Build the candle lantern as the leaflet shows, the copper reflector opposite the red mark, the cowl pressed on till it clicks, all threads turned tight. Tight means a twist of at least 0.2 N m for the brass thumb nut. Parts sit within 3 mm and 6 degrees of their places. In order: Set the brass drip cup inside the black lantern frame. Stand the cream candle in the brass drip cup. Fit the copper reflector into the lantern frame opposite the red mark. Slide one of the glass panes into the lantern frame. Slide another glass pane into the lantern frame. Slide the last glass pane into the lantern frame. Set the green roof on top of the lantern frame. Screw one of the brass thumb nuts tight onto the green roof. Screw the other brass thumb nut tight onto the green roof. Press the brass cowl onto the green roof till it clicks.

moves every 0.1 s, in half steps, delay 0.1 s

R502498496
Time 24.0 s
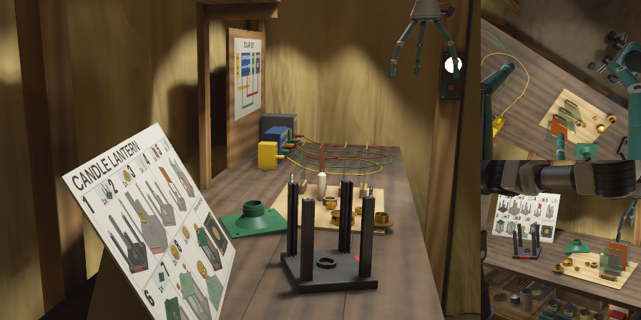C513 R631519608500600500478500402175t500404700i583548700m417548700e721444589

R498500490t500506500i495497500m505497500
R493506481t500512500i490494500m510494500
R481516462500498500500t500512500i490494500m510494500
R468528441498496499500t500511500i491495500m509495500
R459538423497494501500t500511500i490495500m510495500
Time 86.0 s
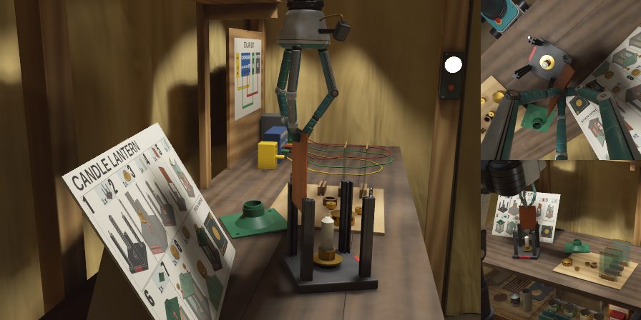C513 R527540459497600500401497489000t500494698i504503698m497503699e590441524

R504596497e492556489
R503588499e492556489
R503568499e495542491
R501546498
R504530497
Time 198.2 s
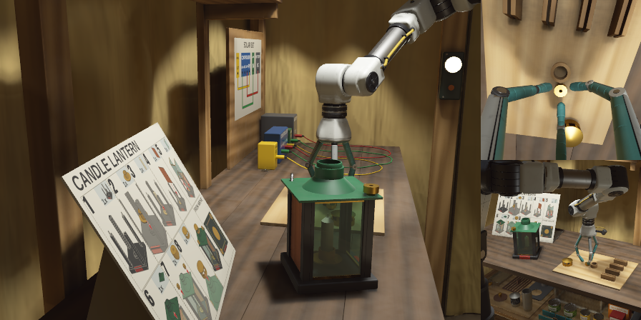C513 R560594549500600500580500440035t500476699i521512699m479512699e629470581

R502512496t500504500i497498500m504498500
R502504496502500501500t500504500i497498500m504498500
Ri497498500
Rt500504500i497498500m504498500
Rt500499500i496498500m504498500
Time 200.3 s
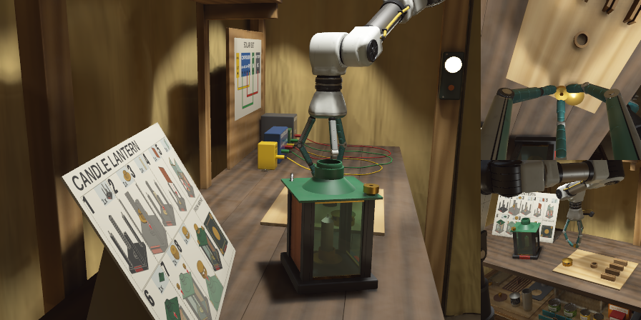C513 R551574529499600500594501466019t500485698i514509699m487508699e621462576

R454442392500454500500
R452442391500454500500
R455442390500454500500
R455440390500456500500
R455440390500454500500e444478422
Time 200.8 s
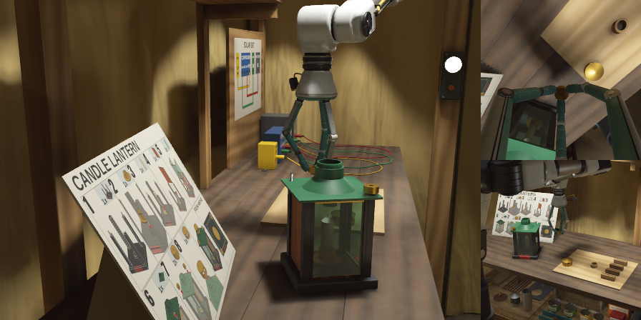C513 R541562506500600500600500501019t500485698i514509699m487508699e608457562

R455440390500454500500e448478420
R454442392500454500500e453476418
R458446393500456500500
R459452401500460500500
R467472416499466502500
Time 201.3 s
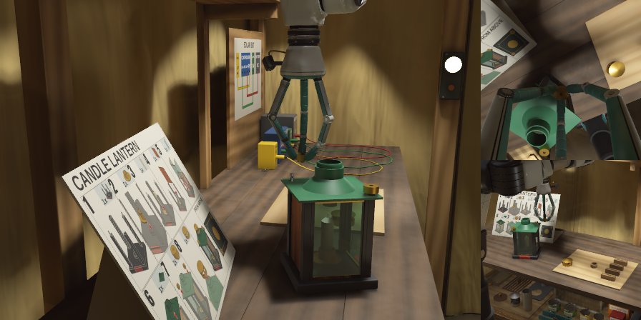C513 R531550483500600500594500534019t500485698i514509699m487508699e596452544

R475496437499474502500
R487516463499484502500t500510497i482491493
R493524481
R499520493
hold
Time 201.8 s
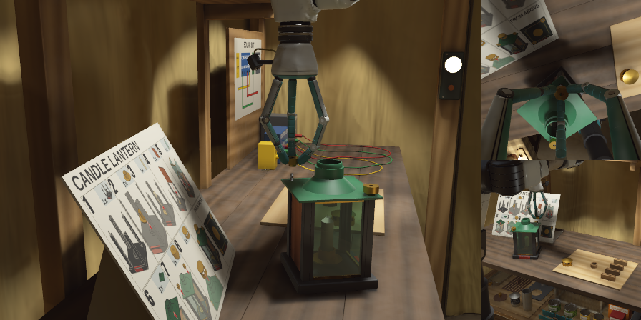C513 R526551472500600500588500548019t500485698i514509699m487508699e591454533

Rm518494493
hold
R503498499
R503498499500498500500
R501500498500492500500
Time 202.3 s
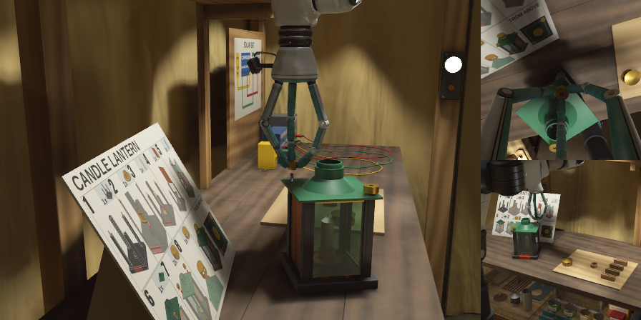C513 R526552472500600500588501548019t500485698i514509699m487508699e591455533

R501502498500486500500e496500494
R501506498502480501500
R501506498502478501500
R503508499500478500500
R503508499500478500500
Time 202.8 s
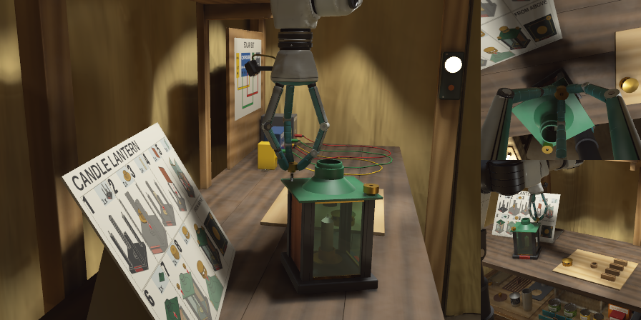C513 R526553472499600500581500558019t500485698i514509699m487508699e591455533

R503508499500478500500
R502508496500478500500
R502510496500480500500
R501508498500480500500
R503504499
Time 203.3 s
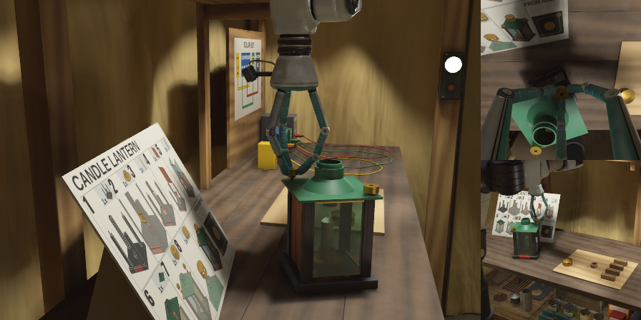C513 R526556472500600500571500571019t500485698i514509699m487508699e591457533

R503500499
R503498499502498501500
hold
hold
R501498498500532500500t500512497i479490492m520493493
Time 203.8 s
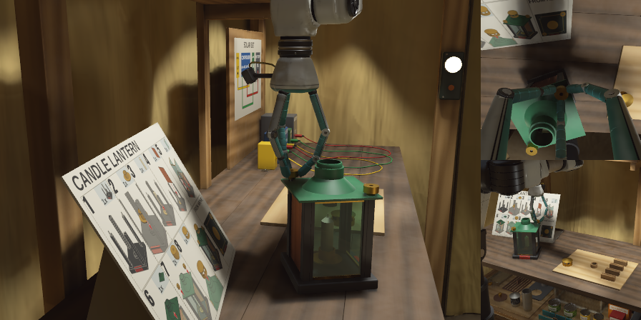C513 R526556472500600500567500574019t500484698i514509699m487508699e591458532

R501498498500566500500t500514496i477489491m522492492
R501498498500600500500m522491491e498494495
R500500500500618500500t500514495i476489490
R500498500500630500500e498490495
R502500501500634500500
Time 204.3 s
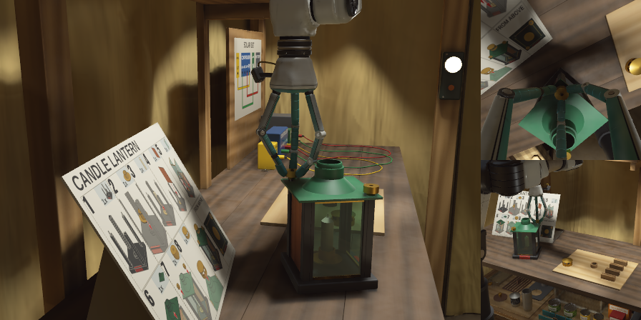C513 R526556472500600500597500523019t500485698i514509699m487508699e591457532

R503498499500636500500e497494496
R503498499500634500500
R503498499500634500500
R503500499500634500500
R503500499500636500500
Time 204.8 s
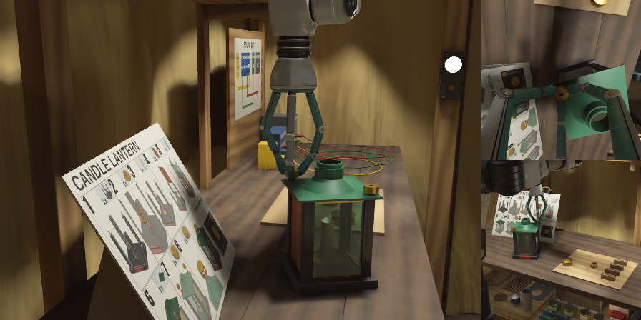C513 R525556473500600500571500429019t500485698i514509699m487508699e591456532

R503498499500636500500
R503498499500636500500
R503500499500634500500
R503500499500634500500
R504500497500636500500
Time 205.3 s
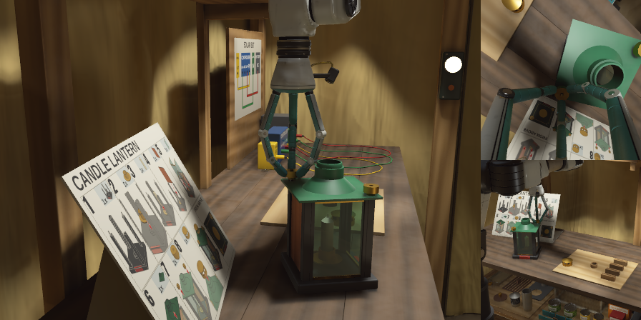C513 R526556473500600500477500403019t500485698i514509699m487509698e591457532

R504498497500636500500
R502498496500636500500
R502498496500634500500
R502500496502634501500
R502500496502636501500
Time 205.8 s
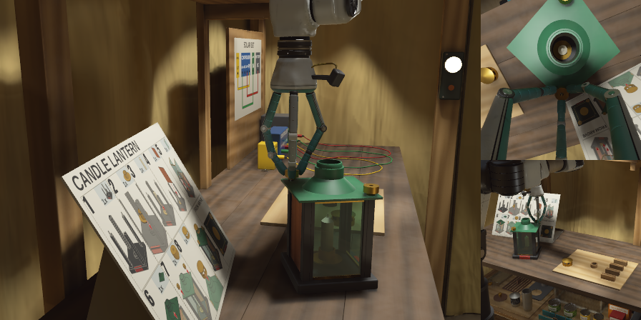C513 R526556473500600500405500469019t500485698i514509699m487509698e591458533

R502500496500636500500
R501500498499636502500
R501500498499634502500
R501500498500634500500
R501500498500636500500
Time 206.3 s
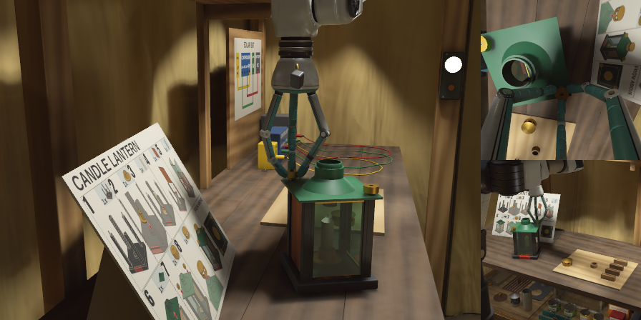C513 R526557473500600500423500564019t500485698i514509699m487508698e591460533

R501500498500636500500
R501500498500634500500t500510497i482492493m517493494
R501500498500622500500t500503499i494497498m506498498
R501500498500604500500t500499500i501500500m499500500
R500498500500568500500t500499500i501501500m499501500
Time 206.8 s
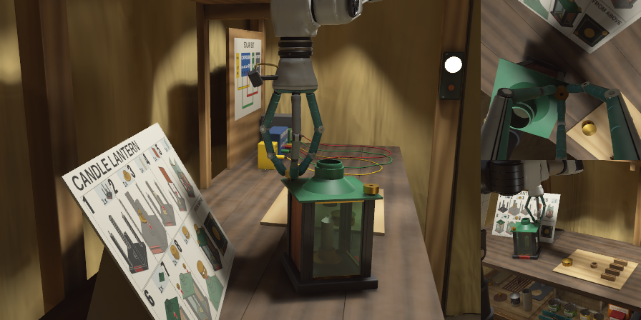C513 R526557472500600500511500599020t500484698i515509699m487509699e592462534

R500498500500528500500t500499500i501502500m498501500
R500496500500478500500t500499500i501502500
R503494499502438501500i501501500
R503494499502402501500
R503494499500380500500
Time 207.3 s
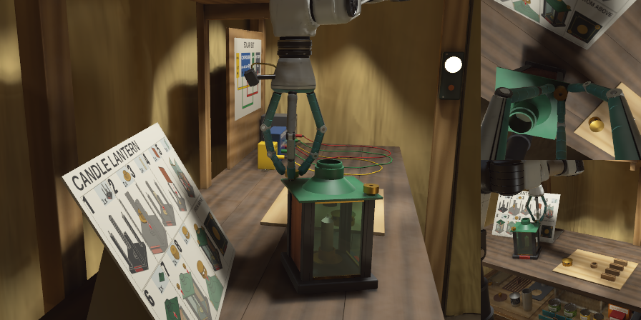C513 R526556473500600500509500600026t500481699i517511699m484510699e592463534

R503494499500370500500
R503496499500366500500
R503496499500366500500
R501498498500364500500t500501499
R501498498500364500500
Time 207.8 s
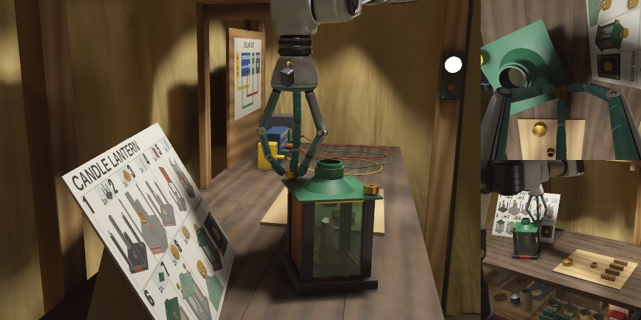C513 R526556473500600500422500563026t500481698i517511699m485510699e592464535

R501498498502364501500m499501500
R501498498502366501500
R501498498502366501500t500500501
R501498498501366498500t500499501i501500500m499500500
R501498498501364498500
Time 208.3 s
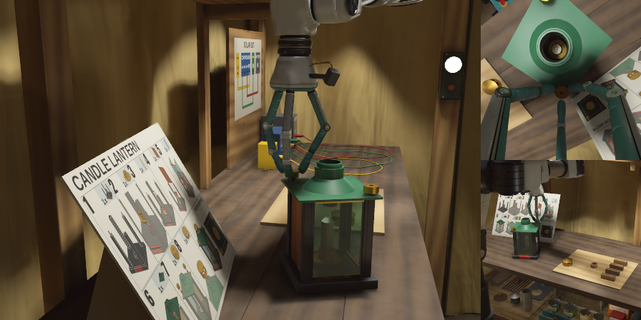C513 R526556473499600500406499467027t500481698i518511699m484511699e592465535

R502498496500364500500t500499500
R500498496500364500500
R502498496502364501500
R500498496502364501500
R502498496500364500500m499500500
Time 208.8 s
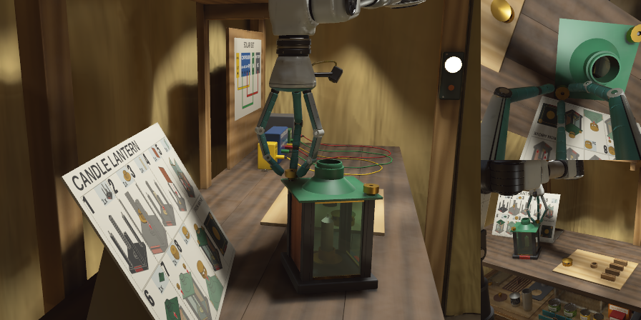C513 R526556473500600500479500402028t500480699i518511699m483511699e592466535

R502496496500366500500t500499500
R502496496500366500500t500498501m499500501
R502498496502366501500m499500501
R502498496502364501500e486412478
R502498496502364501500
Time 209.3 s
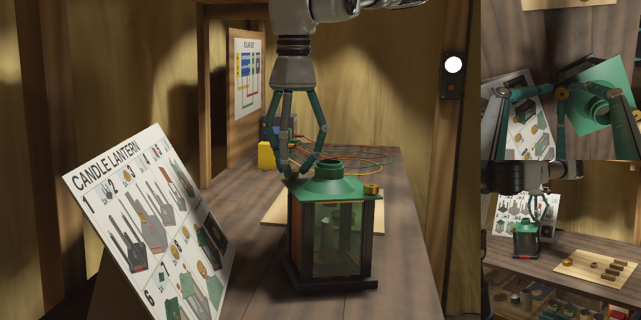C513 R526556473500600500572500431031t500478699i518511699m481511700e592467535

R500494500502366501500e492436485
R505500498501366498500
R503500499501366498500
R503500499500366500500t500503500i498499501m503498500e502510505
R504502497500378500500t500505500i497498501m505497500
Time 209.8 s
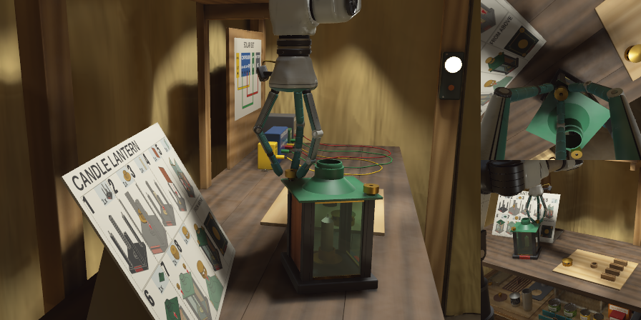C513 R526556473500600501597500525031t500478699i518511699m481511700e591457532

R504502497500396500500t500505500i496498500m505497500
R504500497500432500500t500505500i495497500m505497500
Rt500499500i495497500m501501500
Rt500503499i496497498m506498498
Rt500510497i489493495m515494495
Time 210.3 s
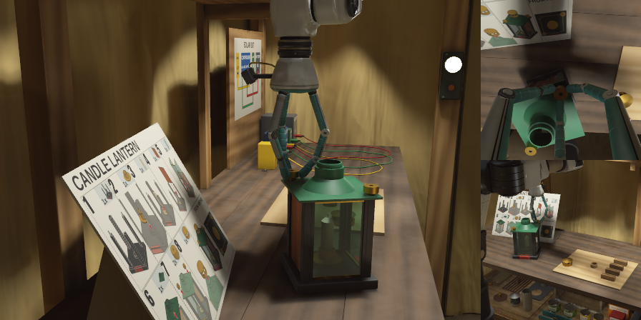C513 R526556473500600500567500575022t500482700i514509700m484507700e591458533

Rt500515495i485491493m519491492
R501498498500506500500m518492493
R501498498500532500500e498494495
R501498498500564500500t500512496i485490494
R501498498500598500500t500513495i484490493m518491493
R501498498500618500500t500515495i481489492m520489492e499498497
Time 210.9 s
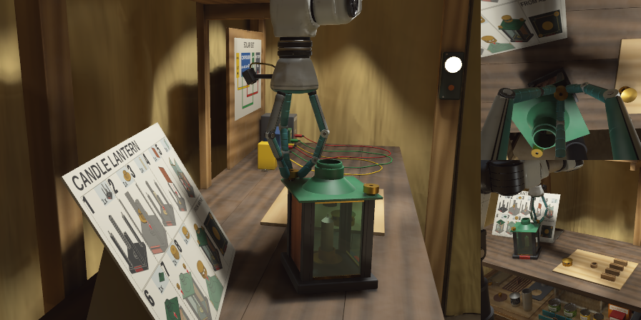C513 R526557472500600500578500563019t500484699i514508699m486507699e591458532

R501498498500630500500t500513496i483490493m517490493
R502496496500634500500e498490495
R504498497500636500500t500514495i481489492m520488492
R502498496500636500500t500516495i478488491m522487491
R502498496500636500500t500517494i477488490m522486490e496496494
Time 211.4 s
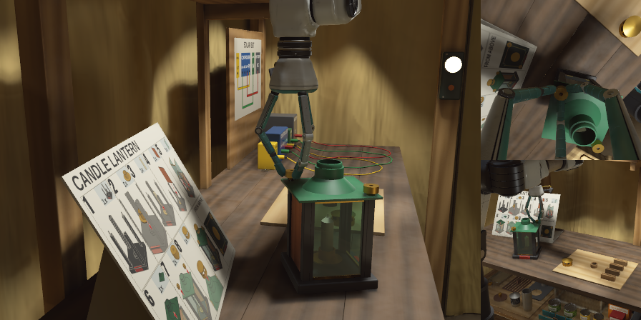C513 R526557472500600500596500474019t500484699i514508699m486507699e591456532

R502498496500636500500t500516495i479489492m520488492
R502498496500634500500t500517494i477488490m522487490e497492492
R502498496500634500500t500515495i479489492m520489492
R502498496500634500500t500514496i482490493m518490493e497494492
R502498496500636500500t500512496i484491494m515491494
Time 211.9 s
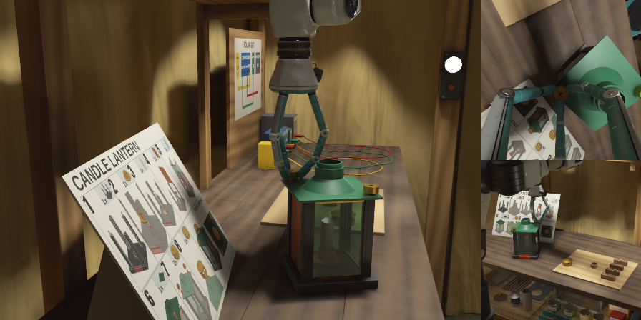C513 R526557472500600500528500404019t500484699i514508699m487507699e591455531

R500498496500636500500t500514496i481490493m518490493e496492489
R500498496500636500500t500512496i483492494m515491494
R500498496500636500500t500514496i481491493m518490493
R500498496500636500500t500516495i479490492m519489492e499492493
R499498497500636500500t500518493i477489490m522488490
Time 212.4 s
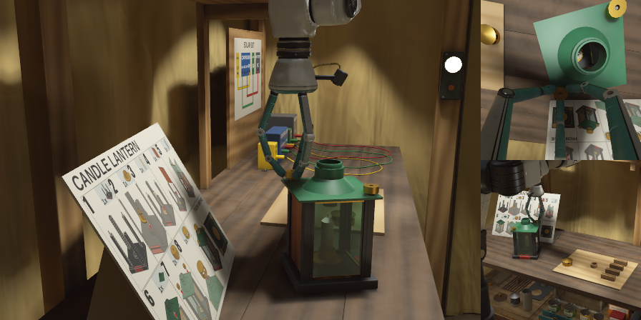C513 R526557472500600500433500426019t500484699i514508699m486506699e590453530

R499498497500634500500e498486490
R499498497499634502500t500518494
R499498497499636502500
R499498497501636503500e500490496
R499498497500636500500
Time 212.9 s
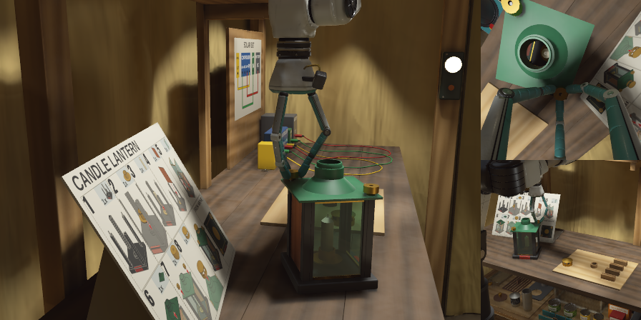C513 R526557473500600500402500518019t500484699i513508699m486506699e590450529

R499498497500636500500e500484491
R501498498500636500500i479488491
R501498498502636501500e498480486
R501498498502632501500t500513496i484490494m518491493
R501498498499622502500t500504499i494497498m506497498
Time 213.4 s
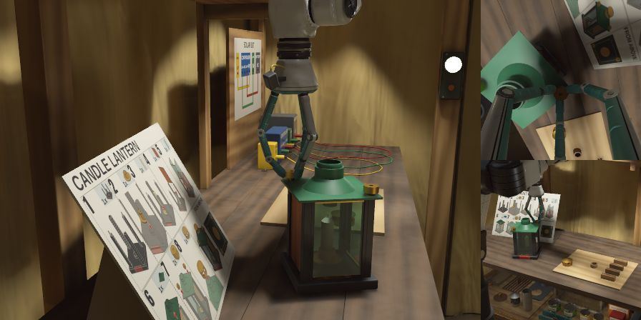C513 R526557473500600500465500594019t500484699i513508699m486506699e590447527

R501498498499604502500t500499500i500501500m499500500e499488493
R500496500499568502500t500498500i501501500m499500500
R499496497500528500500t500498500i501501500m499500500
R499494497500480500500t500498500i502501500m498500500
R500494496500438500500t500498500i502501500
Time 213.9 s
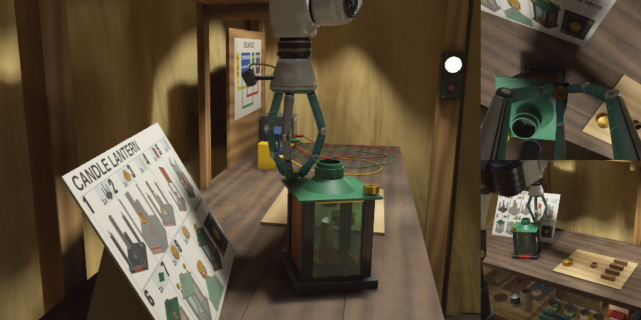C513 R526557473500600500530500595024t500481699i515509699m483508700e590444525

R501494498502402501500t500499500e499514506
R501496498502380501500m500500499
R501494498500370500500m500501499
R502496496501366498500e501518507
R501498498500366500500i501500500m500501500
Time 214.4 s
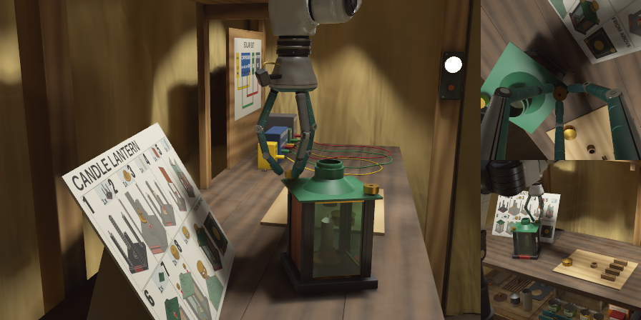C513 R525556472500600500463500593027t500480699i516510699m481508699e590447527

R500498496500364500500m499501500
R502498496500364500500t500499500i502501500m500502500e499522506
R502498496502364501500
R501498498502366501500e501510503
R502498496500366500500
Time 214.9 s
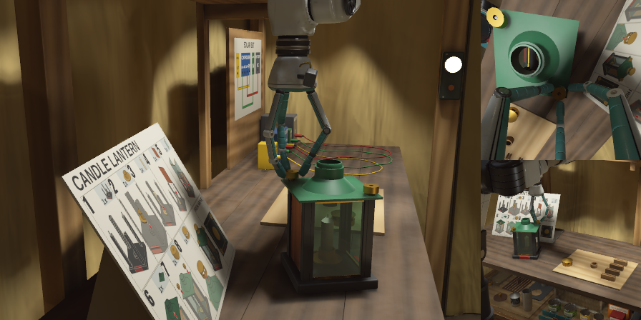C513 R525556472500600500401500517030t500479699i518511699m481510699e590450529

R502498496501366498500
R502498496500364500500e500516504
R502498496500364500500
R504496497502364501500e501506503
R504498495502366501500
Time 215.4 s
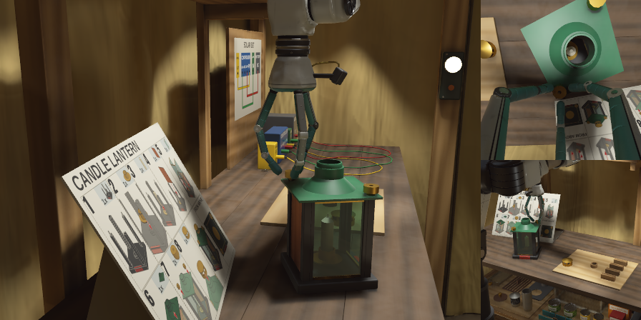C513 R525556472500600500434500425031t500479699i519511699m481510699e590453530

R504498495502366501500
R504498497500364500500e499512502
R504498497500364500500
R503498499500364500500
R504498497502366501500e499510502
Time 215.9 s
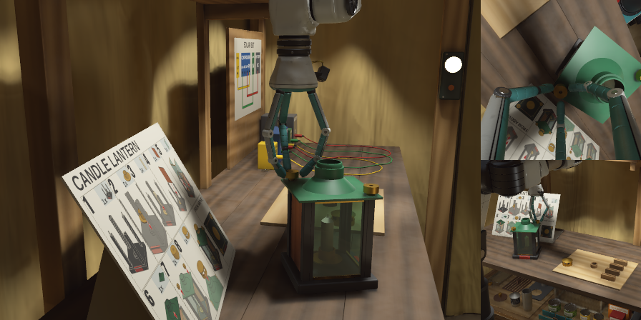C513 R525556472500600500530500405030t500479699i519511699m481510699e591455531

R503498499502366501500t500499500
R503496499502364501500e501504503
R503498499500364500500
R503500499501364498500e499506497
R503502499501366498500
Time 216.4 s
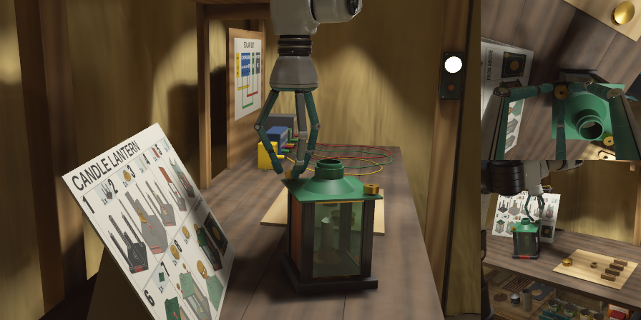C513 R526556472500600500597500476031t500478699i519511699m481510699e591456532

R501500498500368500500t500502500i498499500m502499500
R501502498500378500500t500504500i497497500m503498500e503508504
R500500500500396500500i497497500m503499500
R501500498502432501500t500504500i496498500m503498500
Rt500504500i496498500m500501500
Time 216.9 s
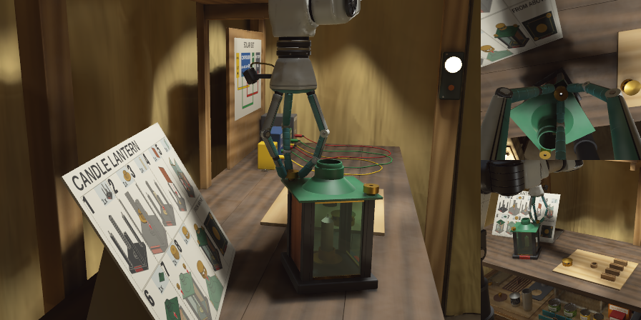C513 R526557472500600500577500564025t500481699i516509699m483509699e591458532

Rt500504500i501500500
R504498497500498500500t500499500i499499500m501500500
R504498497t500506498i490494496m510494497
Rt500512496i481489493m518490494
R501498498500506500500t500517494i477487490m522487491
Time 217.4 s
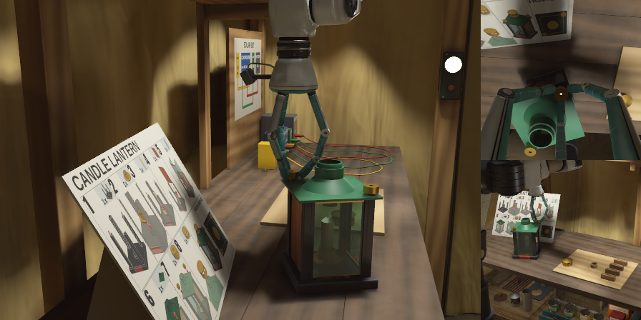C513 R526557473500600501566500575022t500484699i515509700m484509699e591458532

R502498496499532502500t500511496i484491494m514492495
R502498496499564502500e500498500
R503498499500598500500i484492494
R503498499500618500500m514491495e499494497
R503498499500630500500
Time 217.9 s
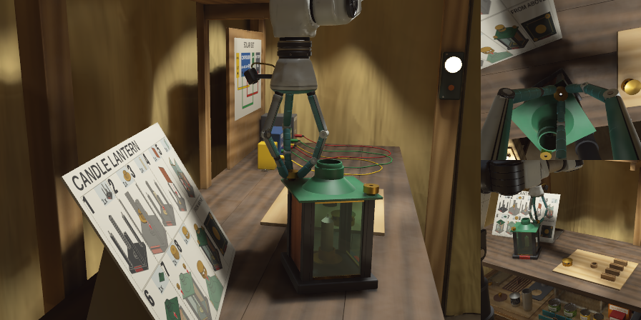C513 R526557473500600500587500550020t500485698i514508699m486509699e591458532

R503496499500634500500e500494500
R503498499500636500500
R504498497500636500500t500511497i483492494m515490494e499494497
R504498497500636500500t500513496i481490493m518488493
R504498497500636500500t500515495i479489491m520487491e497494496
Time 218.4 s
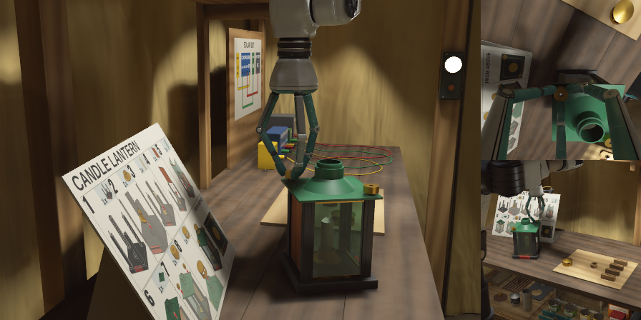C513 R526557473500600500589500454020t500485698i514508699m485509699e591457532

R504498497500636500500t500516494i478488491m521487491
R504498497500634500500t500514495i480490492m519488492e498492495
R504498497500634500500t500516494i478489491m521487491
R502498496500636500500
R502498496500636500500t500513496i482490493m518489493e497494492
